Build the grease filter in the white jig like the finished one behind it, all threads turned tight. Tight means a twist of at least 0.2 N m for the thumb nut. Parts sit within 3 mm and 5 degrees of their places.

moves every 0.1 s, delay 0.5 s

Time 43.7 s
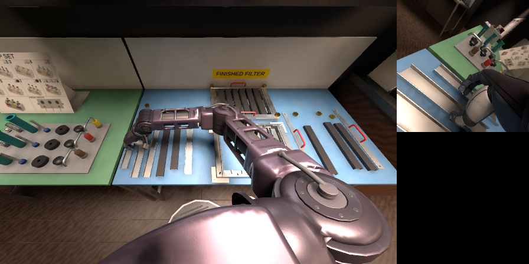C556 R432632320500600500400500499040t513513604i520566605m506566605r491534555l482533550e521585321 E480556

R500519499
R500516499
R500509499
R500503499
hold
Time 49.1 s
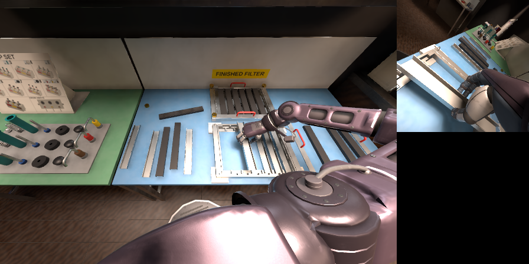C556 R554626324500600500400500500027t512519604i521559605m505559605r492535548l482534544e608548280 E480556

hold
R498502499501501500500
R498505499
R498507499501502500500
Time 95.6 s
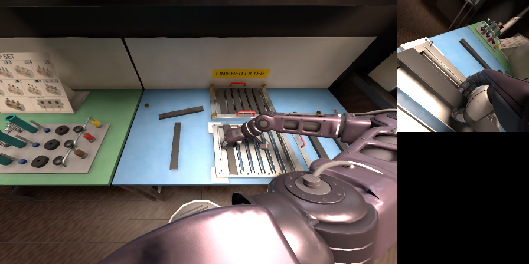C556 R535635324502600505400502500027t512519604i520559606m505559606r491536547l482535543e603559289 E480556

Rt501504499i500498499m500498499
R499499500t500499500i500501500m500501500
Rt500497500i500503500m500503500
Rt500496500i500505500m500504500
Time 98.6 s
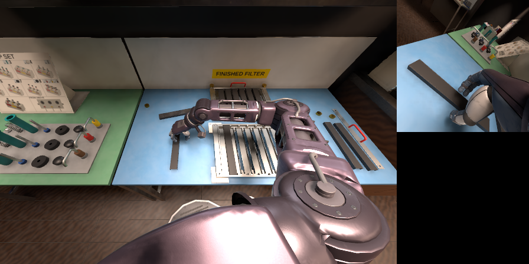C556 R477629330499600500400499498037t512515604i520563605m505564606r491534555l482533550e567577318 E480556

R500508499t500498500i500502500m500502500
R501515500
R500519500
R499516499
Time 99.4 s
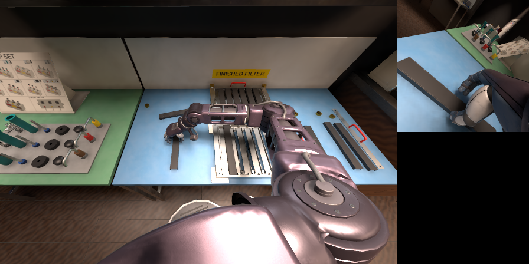C556 R472636331498600500400498498039t512513604i520565605m505566606r491534555l482533550e560581320 E480556

Rt500505500i500495500m500494500
hold
Rt500505500i500495500m500494500
Rt500504500i500495500m500494500
Rt500504500i500495500m500496500
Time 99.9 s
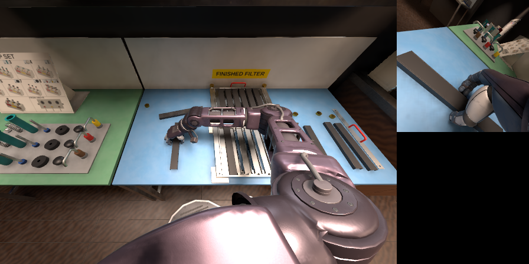C556 R472640331498600500400498498040t512513604i520565605m505566606r491534555l482533550e559583319 E480556

Rt500502500i500499500m500498499
Rt501508498i500497499m500496498r500500499l500500499
Rt501514497i499495498m500494497r500500497l501500498
Rt502516496i499493498m500493497
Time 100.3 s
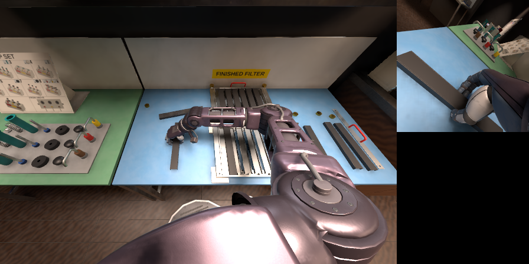C556 R472640331498600500400498498031t512517604i520561605m505560606r491534555l482533550e559583319 E480556

Rt501516496i499492498m499492497l501500498
Rr500500498l501500498
Rr500500498
R499494499r500500498l500500498
R499485499
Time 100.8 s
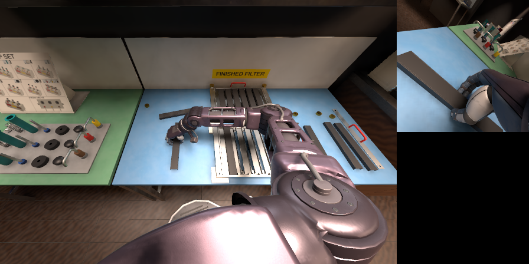C556 R472640331498600500400498498028t512518604i520559605m506559605r492534554l482533549e559583319 E480556

R502473499m500492498r500500498l500500498
R507463498
R519465497
R536478495r500501498l500501499
R550491494
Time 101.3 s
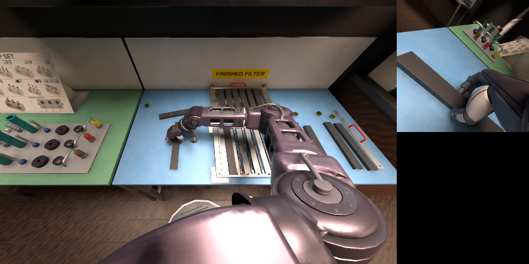C556 R472639331498600500400498498027t512519604i519559605m505559605r492534551l482533546e559583319 E480556

R556497493
R556499494500500500500
R556500494r500501499l500501499
R556501494
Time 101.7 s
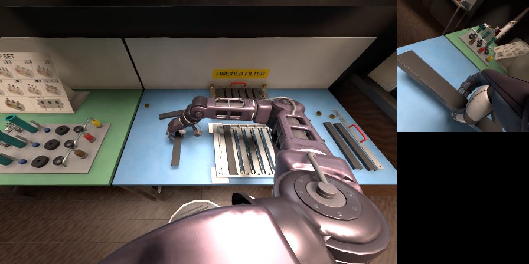C556 R477626330498600500400498498027t512519604i519559605m505559606r492534549l482533545e564577320 E480556

R556500494
R555500494
R555500494
R556500494
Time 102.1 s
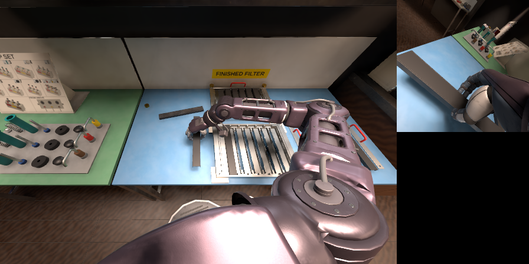C556 R500625328498600501400498499027t512519604i519559605m505559606r492535548l482534544e583571310 E480556

R555500494500501500500
R546507495
R531517497
R516519499
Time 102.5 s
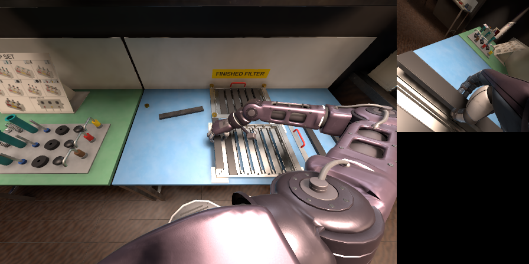C556 R522625326497600501400497499027t512519604i519559605m505559606r492535547l482535543e598562297 E480556

R506511499
R501503500
hold
hold
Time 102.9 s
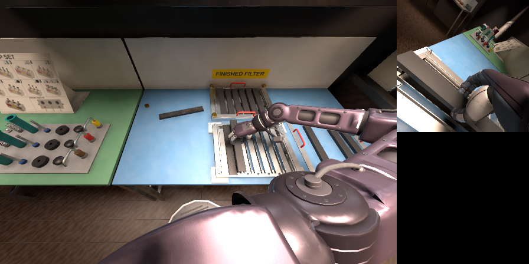C556 R543627325497600501400497500027t512519604i519559605m505558606r492535547l482535543e606553285 E480556

hold
hold
R498499500
R497499500
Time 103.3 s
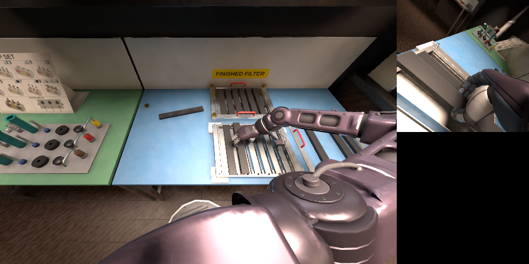C556 R546631324497600501400497500027t512519604i519559605m505559606r492535547l482535543e606553284 E480556

hold
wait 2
R500501500500499500500
R500504500
R499507500500499501500
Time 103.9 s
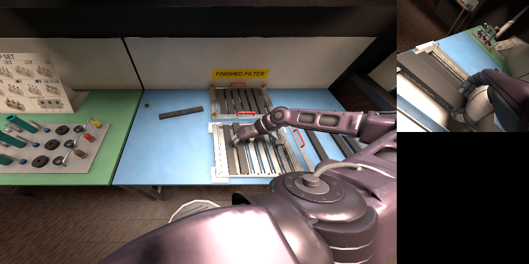C556 R546631324497600500400497499027t512519604i519559605m505559606r492535547l482535543e606553284 E480556

R499509500
R499509499
R499508499
R499505500
R499502500500500499500
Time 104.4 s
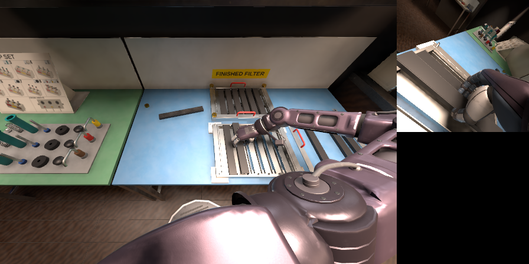C556 R546632325497600500400497498027t512519604i519559605m505559606r492535547l482535543e606553285 E480556

hold
hold
hold
Rt500508499i500496500m500496499
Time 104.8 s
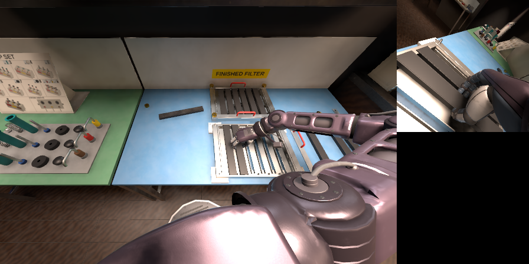C556 R546636324496600500400496498027t512519604i519559605m505558606r492535547l482535543e605555286 E480556

Rt500501500i500501500m500500501
Rt500498500i500502500m500502500
Rt500497500i500504500m500504500
Ri500503500
hold
Rm500504500
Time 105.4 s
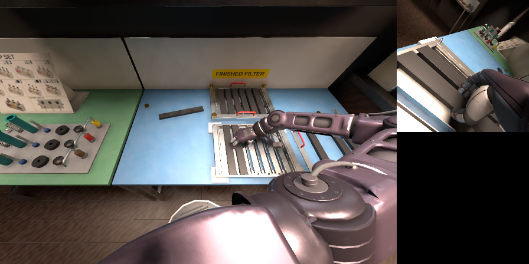C556 R546636325497600500400497498028t512518604i519558605m505558605r492535547l482535543e605556286 E480556

hold
Rm500505501
Rm500505501
R499496500
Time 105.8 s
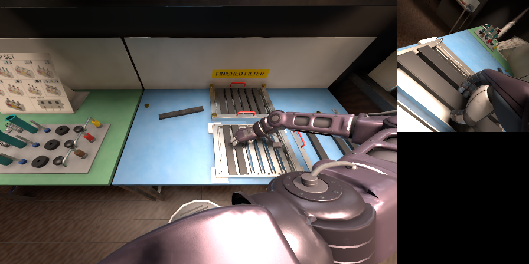C556 R546636325497600500400497498033t512515605i520562605m505559605r492535547l482535543e605556286 E480556

R499490500m500505501
R496485503500502500500m500504501
R489482507500505500500m500501500r500500502l500499502
R478484516500511500500i500501500m500499500r500499503l501498503
R466492526499517500500m500498499r500499506l500498504
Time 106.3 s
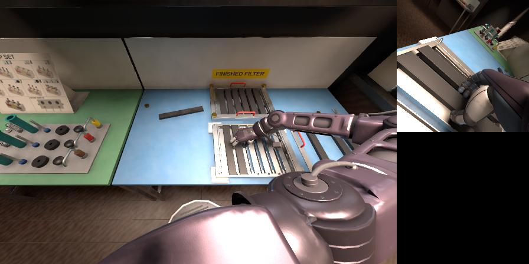C556 R546636325497600500400497498034t512515605i520562605m505560605r492535547l482535543e605556286 E480556

R457498533499522500500r500499505l500499502
R454500536500524500500l500500501e480520530
R453499536501524500500l500500501
R454498536501524500500r500500502
